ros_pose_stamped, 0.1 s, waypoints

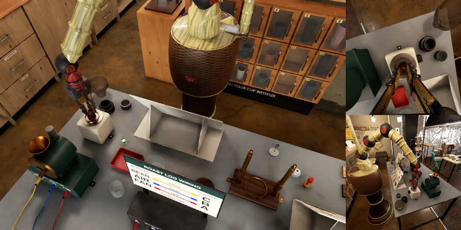R 595 -360 185, -2 0 -100, -96 27 2, 19. Camera 1122 297 1062, -57 -25 -78, -38 92 -2
pose: {position: {x: 0.5947, y: -0.3605, z: 0.1845}, orientation: {x: 0.606, y: -0.795, z: -0.005, w: 0.006}}
gripper: {position: 0.0190}

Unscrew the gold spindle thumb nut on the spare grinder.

pose: {position: {x: 0.5944, y: -0.3607, z: 0.1864}, orientation: {x: 0.848, y: -0.530, z: -0.008, w: 0.001}}
gripper: {position: 0.0127}
